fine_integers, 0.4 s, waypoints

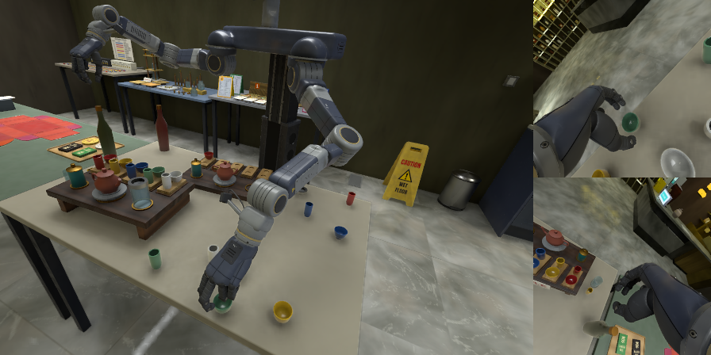R 514 -434 383, 0 0 -100, 98 20 0, 19, tips 15 30 124, 24 65 126, 7 65 125, -10 40 66, -21 39 60. L 629 394 66, 0 0 -100, -100 1 0, 62, tips 15 -8 124, 24 -85 125, 7 -85 125, -10 -40 66, -22 -39 59. Base. Camera 863 653 560, -71 -51 -49, -62 78 9
51363,-43418,38286,-19840,-24337,10,1947,1533,3007,12390,2414,6455,12558,656,6454,12505,-974,4047,6573,-2113,3918,5955,62894,39397,6615,22073,-22314,36,6195,1497,-839,12438,2387,-8535,12525,651,-8533,12526,-1006,-4003,6562,-2170,-3943,5928,0,0,0

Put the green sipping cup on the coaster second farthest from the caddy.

51320,-43446,38271,-19834,-24330,-6,1966,1547,3061,12392,2416,6449,12559,653,6474,12500,-981,4029,6541,-2118,3910,5907,63082,39702,6035,22189,-22252,52,6187,1510,-862,12436,2385,-8553,12525,648,-8551,12528,-1007,-4006,6577,-2152,-3942,5930,-8,2,0
